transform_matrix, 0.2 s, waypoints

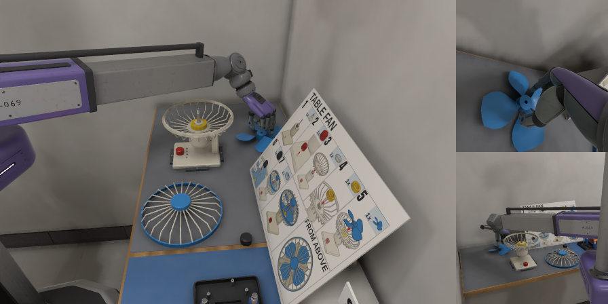R 606 633 41, -1 0 -100, 97 -25 -1, 29, tips 15 14 122, 15 81 123, 7 36 87, -8 31 78, -18 33 70. Camera 718 -220 596, -21 77 -61, 96 27 1
matrix: 0.248 0.969 -0.006 0.606 0.969 -0.248 -0.001 0.633 -0.003 -0.005 -1.000 0.041; gripper: 0.029; thumb: 0.015 0.014 0.122; index: 0.015 0.081 0.123; middle: 0.007 0.036 0.087; ring: -0.008 0.031 0.078; little: -0.018 0.033 0.070

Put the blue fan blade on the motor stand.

matrix: 0.248 0.969 -0.005 0.605 0.969 -0.248 0.000 0.633 -0.002 -0.005 -1.000 0.028; gripper: 0.027; thumb: 0.015 0.009 0.122; index: 0.015 0.079 0.123; middle: 0.006 0.036 0.087; ring: -0.009 0.031 0.078; little: -0.017 0.033 0.071
